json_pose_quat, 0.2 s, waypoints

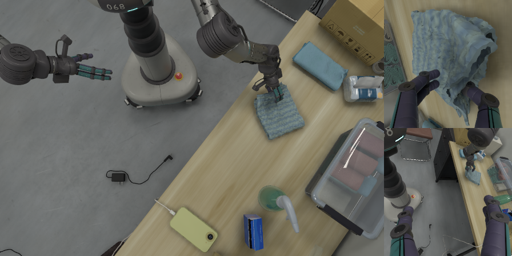R 294 -60 1085, -15 73 -66, 72 54 43, 83, tips 0 -50 96, 8 49 97, -8 49 97. L 355 431 785, 59 26 -77, -70 -31 -64, 20, tips 0 16 96, 8 -15 96, -8 -15 96. Camera 578 147 1755, -16 0 -99, 12 99 -2
{"right": {"position": [0.294, -0.060, 1.085], "rotation": [0.226, -0.334, -0.849, -0.342], "gripper": 0.083, "thumb": [0.000, -0.050, 0.096], "index": [0.008, 0.049, 0.097], "middle": [-0.008, 0.049, 0.097]}, "left": {"position": [0.355, 0.431, 0.785], "rotation": [0.286, -0.788, 0.511, -0.188], "gripper": 0.020, "thumb": [0.000, 0.016, 0.096], "index": [0.008, -0.015, 0.096], "middle": [-0.008, -0.015, 0.096]}}

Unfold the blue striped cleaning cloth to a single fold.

{"left": {"position": [0.352, 0.430, 0.783], "rotation": [0.286, -0.788, 0.511, -0.189], "gripper": 0.015, "thumb": [0.000, 0.012, 0.096], "index": [0.008, -0.011, 0.096], "middle": [-0.008, -0.011, 0.096]}}
